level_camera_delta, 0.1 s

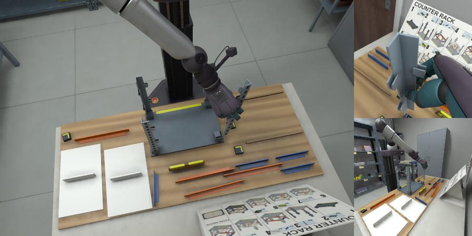R 155 763 430, 37 93 10, 42 -7 -90, 0, tips 15 40 125, 24 54 125, 6 54 126, -10 43 57, -22 42 51. Base. Camera 992, -5 88 47, 100 5 0

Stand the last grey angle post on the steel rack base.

R470500487506515485500t500508498i499497499m500496498r500500500l500500500
